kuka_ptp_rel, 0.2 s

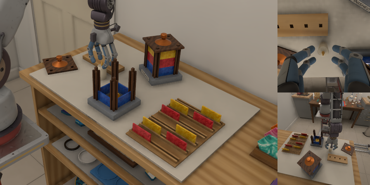R joints -16 43 103 0 34 106, 747 152 952, 0 0 -100, 0 -100 0, 46, tips 18 -31 146, 18 31 147, -18 30 146, -18 -31 147. Torso joints 534. Camera -44 -733 1624, 62 54 -57, 68 -73 5

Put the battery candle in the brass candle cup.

PTP_REL {A1 -0.08, A2 1.77, A3 -0.30, A4 0.00, A5 -1.49, A6 0.08}
GRIP(36.5)
SET_thumb({thumb_x 0.0, thumb_y 4.6, thumb_z 0.0})
SET_index({index_x 0.0, index_y -4.4, index_z 0.1})
SET_middle({middle_x 0.0, middle_y -3.8, middle_z 0.1})
SET_ring({ring_x 0.0, ring_y 4.1, ring_z 0.0})
